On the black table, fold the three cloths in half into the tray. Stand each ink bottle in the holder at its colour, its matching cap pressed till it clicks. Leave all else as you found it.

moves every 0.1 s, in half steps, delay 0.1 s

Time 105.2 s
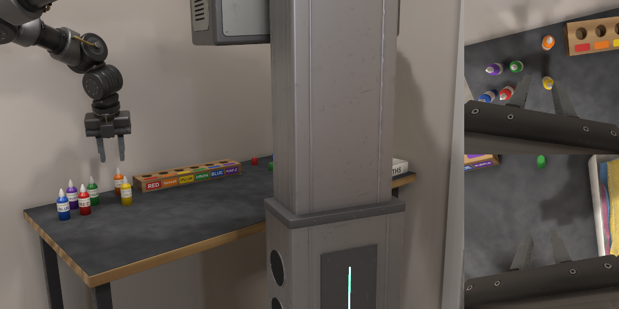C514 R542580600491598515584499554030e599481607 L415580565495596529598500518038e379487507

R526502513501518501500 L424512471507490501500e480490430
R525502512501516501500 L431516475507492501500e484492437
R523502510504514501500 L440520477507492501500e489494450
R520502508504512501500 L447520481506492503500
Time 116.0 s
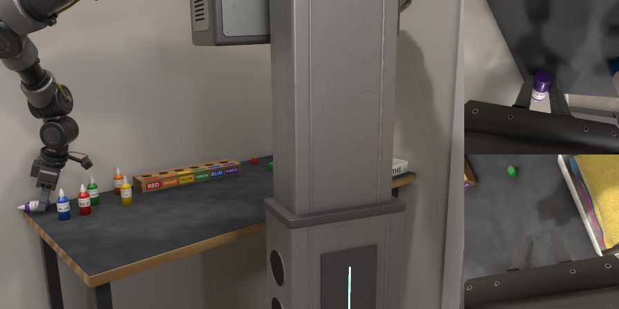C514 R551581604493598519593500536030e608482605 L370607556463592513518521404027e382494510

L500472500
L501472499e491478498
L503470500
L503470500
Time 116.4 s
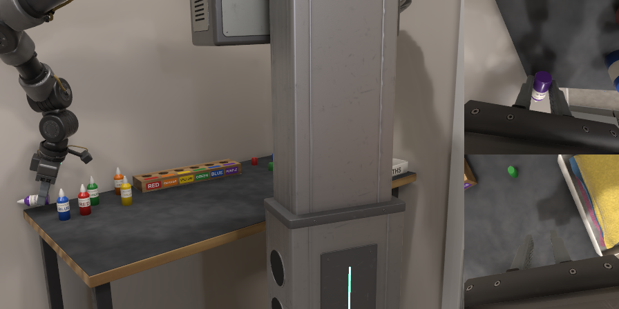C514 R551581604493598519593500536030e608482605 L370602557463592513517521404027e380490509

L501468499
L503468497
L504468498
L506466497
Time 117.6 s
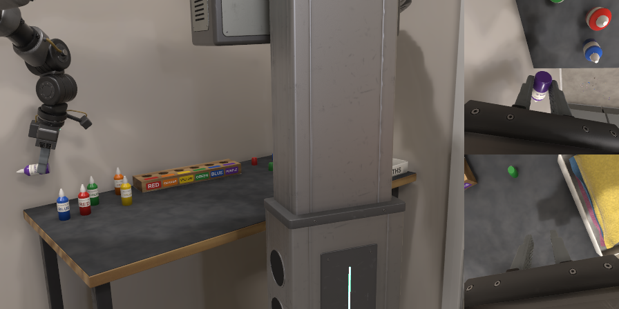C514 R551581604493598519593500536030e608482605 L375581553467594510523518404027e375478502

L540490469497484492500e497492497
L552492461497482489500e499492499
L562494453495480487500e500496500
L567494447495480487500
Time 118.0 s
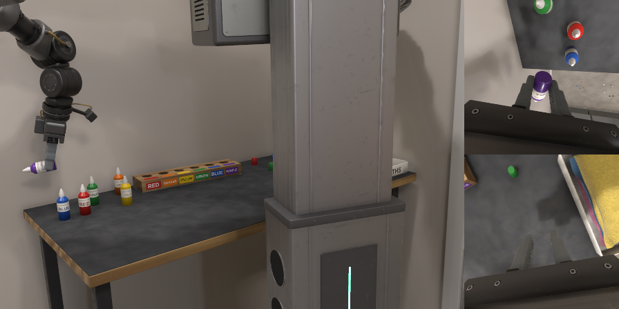C514 R551581604493598519593500536030e608482605 L382578547473596506534515407027e374476501

L567496447495480490500
L564500450495480493500
L562506453494480495500
L557512455491482498500
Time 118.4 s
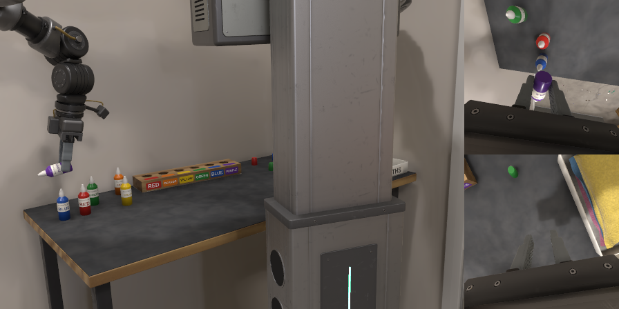C514 R551581604493598519593500536030e608482605 L396577536479598499548510413027e374477500

L553518457492482500500e516518539
L550524457492484500500e519512547
L545526460492484500500e520514546
L538528467492484500500
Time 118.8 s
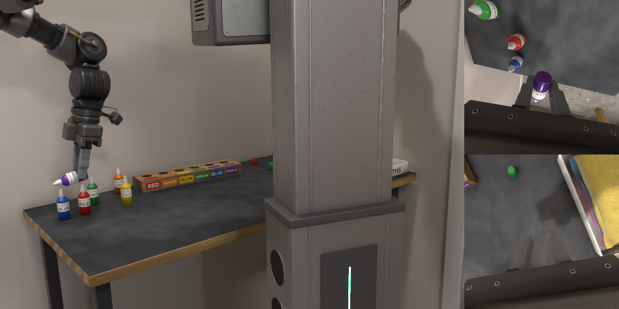C514 R551581604493598519593500536030e608482605 L407581527480598491559505419027e377480507

L531530475492486503500
L523532481493488505500
L518536486493492505500
L515540489494494503500
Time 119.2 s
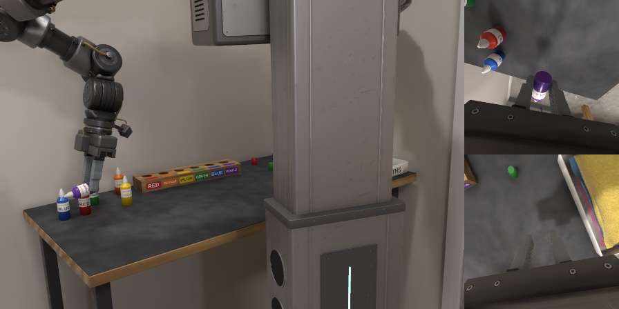C514 R551581604493598519593500536030e608482605 L414587521479597484567502426027e382486515

L512542490494494503500
L511540491494494503500
L508538494493494505500
L505534494496494504500
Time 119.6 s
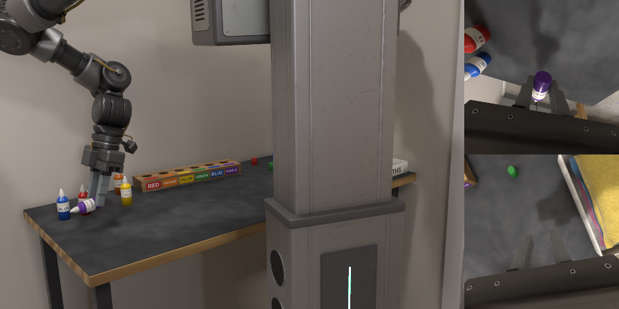C514 R551581604493598519593500536030e608482605 L417596519478595479570500429027e386493519

L503528497497496503500
L501524499499498501500
L500520500
L500518500
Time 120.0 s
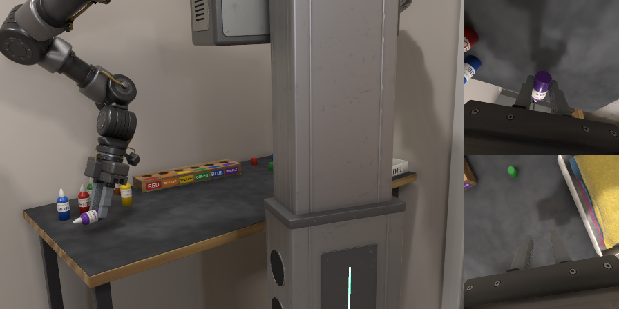C514 R551581604493598519593500536030e608482605 L417602518476594475572500431027e389498521

L500514500
L500512500
hold
hold
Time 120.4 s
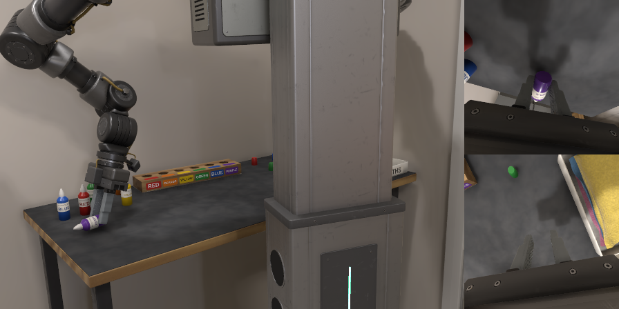C514 R551581604493598519593500536030e608482605 L417605518476594475573500431027e390500520

hold
L500502500
L500504500
L503506500
hold
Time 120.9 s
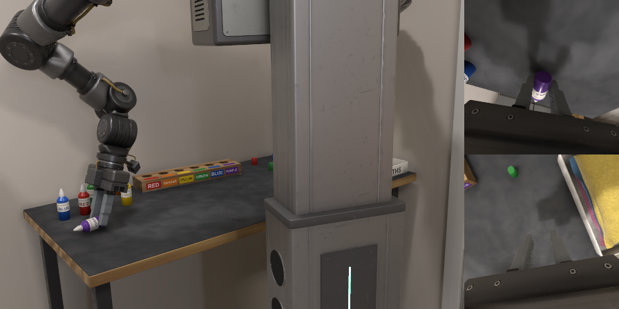C514 R551581604493598519593500536030e608482605 L417606518476594475572500431027e390501520

L500504500
hold
L500504500
hold
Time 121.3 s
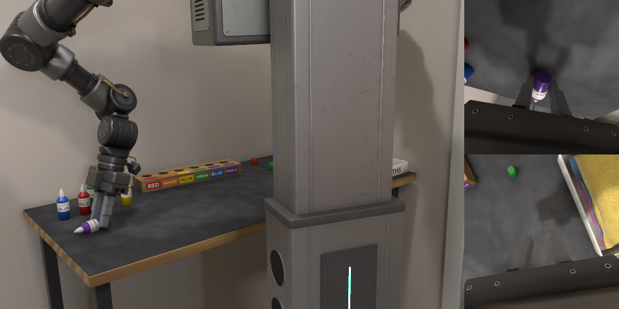C514 R551581604493598519593500536030e608482605 L417607518476594475572500431027e391501520

L500500500
hold
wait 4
L500500500500500500511
hold
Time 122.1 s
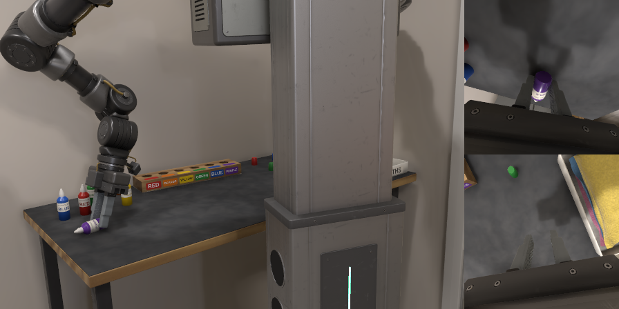C514 R551581604493598519593500536030e608482605 L417607518476594475572500431027e391501520

hold
hold
hold
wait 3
L499500499504500496500
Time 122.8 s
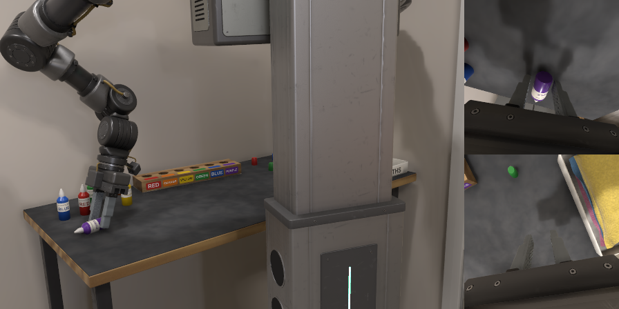C514 R551581604493598519593500536030e608482605 L417607518476594475572500431038e391501520

L497498497508500491500
L498498496512500487500
L498498496518500484500
L497498494522500479500
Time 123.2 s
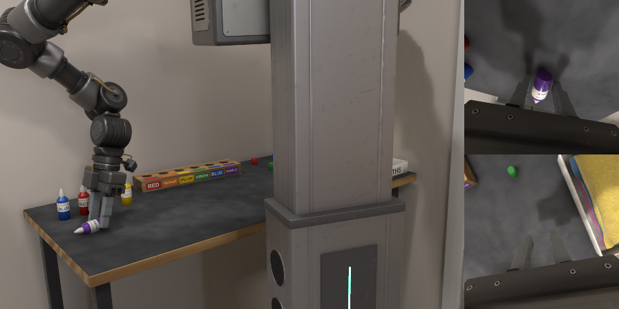C514 R551581604493598519593500536030e608482605 L417607518483597481572500431038e387499515

L497498494524500476500
L497498494526500475500
L496498496526500475500
L496500496526500475500
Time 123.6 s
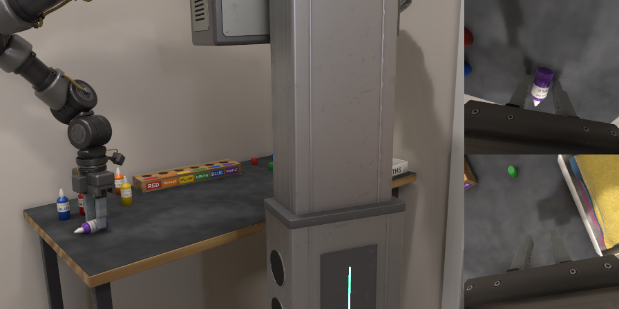C514 R551581604493598519593500536030e608482605 L416607517499600498572499431038e378494497

L497500497527500476500
L497500497527500476500
L497500497527500476500
L496500496526500475500
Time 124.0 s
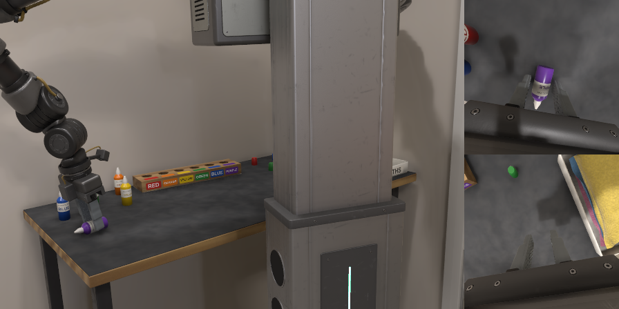C514 R551581604493598519593500536030e608482605 L416607516516597516572500431038e374490480

L497500494526500475500
L497502494527500476500
L496502496527500476500
L497502497524500476500
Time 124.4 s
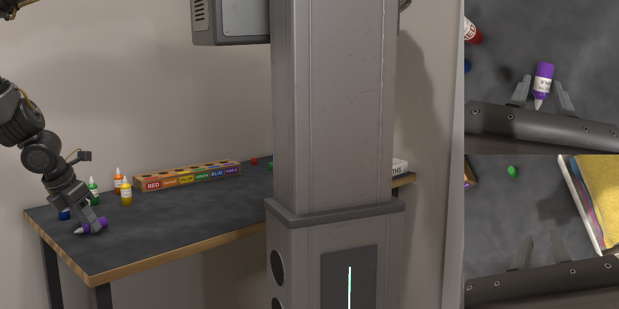C514 R551581604493598519593500536030e608482605 L415607515532589533572500431038e374489471

L497502497520500481500
L498502496516500485500
L500502497512500490500
L500500500
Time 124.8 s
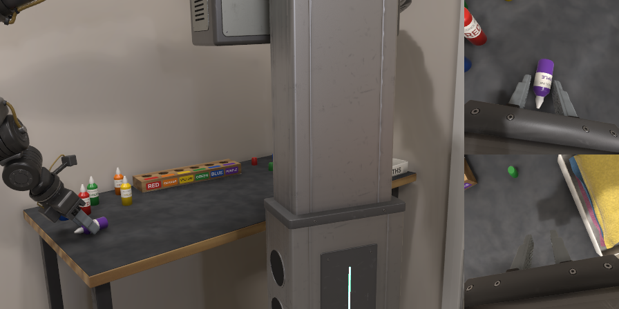C514 R551581604493598519593500536030e608482605 L414608515543578545572500431038e375491468

L500500500503500497500
hold
hold
hold
